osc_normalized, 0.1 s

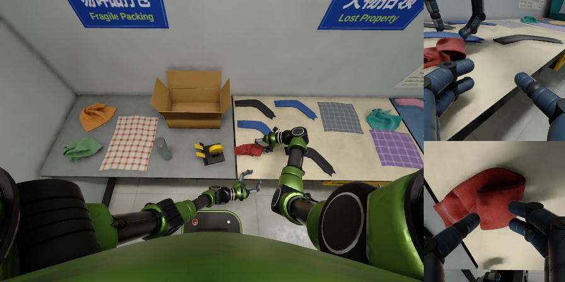R 521 -284 865, 9 27 -96, -30 -91 -29, 32, tips 0 -25 145, 12 24 147, -12 24 147. L 350 -233 846, 67 -74 -9, -74 -67 0, 46, tips 0 32 145, 12 -31 147, -12 -31 146. Base. Head 0 62. Camera 97 -2 1747, 47 0 -88, 0 -100 0

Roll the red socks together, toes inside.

[0.004, -0.034, -0.015, 0.020, -0.010, -0.052, 0.48, 0.000, 0.000, 0.000, 0.000, 0.000, 0.000, 0.000, 0.000, 0.000, 0.000, 0.000, 0.000, 0.000, 0.000, 0.000, 0.26, 0.000, 0.000, 0.000, 0.000, 0.000, 0.000, 0.000, 0.000, 0.000, 0.000, 0.000, 0.000, 0.000, 0.000]
